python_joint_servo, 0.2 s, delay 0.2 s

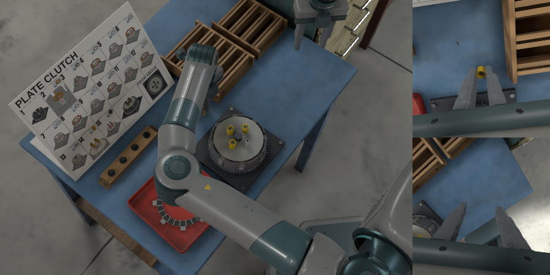R joints 125 51 -114 117 -70 84 -75, 515 -275 978, 0 0 -100, -70 -72 0, 60. L joints 89 11 -95 76 -90 85 66, 673 -3 803, 0 0 -100, 1 -100 0, 18. Torso joints 591. Camera 191 574 2140, 28 -34 -90, -77 -63 0
right.servo_j([2.176, 0.885, -1.989, 2.048, -1.213, 1.464, -1.304])
right.gripper.move(0.060)
left.servo_j([1.548, 0.190, -1.650, 1.321, -1.576, 1.482, 1.144])
left.gripper.move(0.018)
torso.move(0.591)

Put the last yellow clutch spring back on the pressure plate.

right.servo_j([2.177, 0.885, -1.989, 2.049, -1.213, 1.464, -1.303])
left.servo_j([1.611, 0.202, -1.616, 1.354, -1.528, 1.541, 1.161])
left.gripper.move(0.012)
